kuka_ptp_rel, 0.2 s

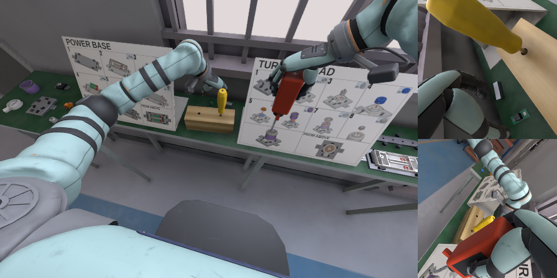R joints 75 55 -39 111 125 -92 16, 454 -81 1051, 0 0 -100, 17 99 0, 36, tips 13 9 105, 19 57 106, 4 58 106. L joints 61 41 -42 88 88 -83 -7, 588 129 873, 20 23 -95, -31 94 15, 56, tips 13 -5 105, 20 -74 105, 5 -74 105. Torso joints 219. Base. Head 14 52. Camera 145 18 1324, 47 15 -87, 24 -97 -4

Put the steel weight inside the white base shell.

R: GRIP(21.3)
R: SET_thumb({thumb_x 1.0, thumb_y 0.1, thumb_z 0.0})
L: PTP_REL {A1 -0.99, A2 -2.89, A3 0.58, A4 -3.52, A5 -0.58, A6 4.11, A7 -10.95}
L: GRIP(56.1)
